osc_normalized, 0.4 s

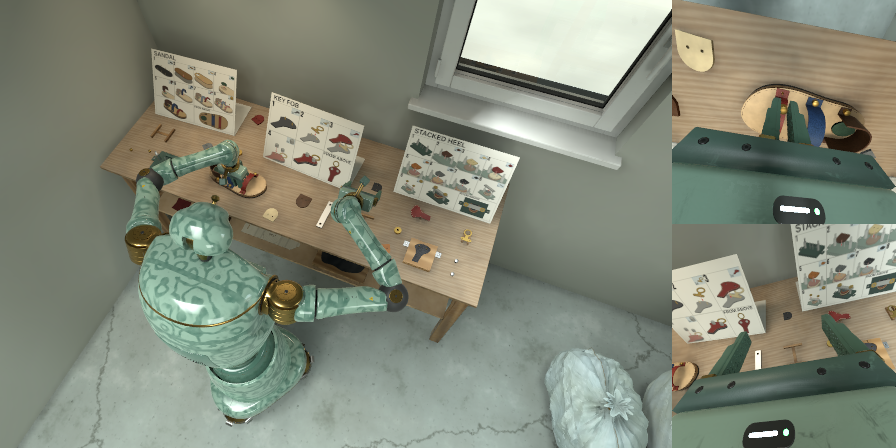R 565 -302 328, 82 0 -58, 1 -100 1, 99. L 540 230 96, -1 0 -100, 8 100 0, 11. Base. Camera -233 -541 1589, 44 19 -88, 38 -92 -1

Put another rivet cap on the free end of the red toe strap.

[0.000, 0.000, 0.000, 0.000, 0.000, 0.000, -0.80, 0.016, -0.006, -0.248, 0.001, 0.000, -0.013, 1.00, 0.000, 0.000, 0.000]
